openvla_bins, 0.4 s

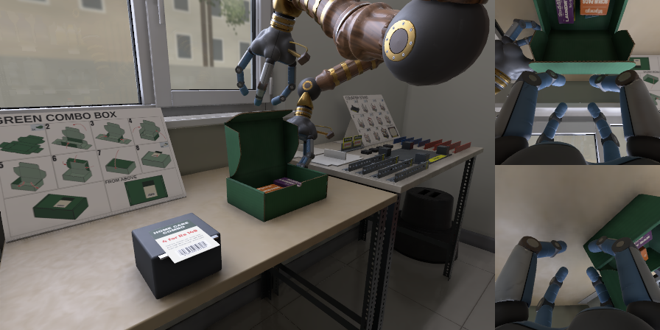R 147 8 943, -25 97 -3, -74 -21 -64, 64, tips 0 -42 179, 42 0 179, 0 41 179, -42 0 179. L 38 -206 788, -26 79 56, -16 54 -83, 70, tips 0 45 179, 45 0 179, 0 -45 179, -45 0 179. Base. Camera 1067, -1 -97 -26

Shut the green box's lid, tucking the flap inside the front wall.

129 129 126 128 128 128 84 128 128 128 128 128 128 128 129 128 128 128 128 141 156 118 124 128 125 91 128 128 128 128 128 128 128 128 128 128 128 128 128 128 128
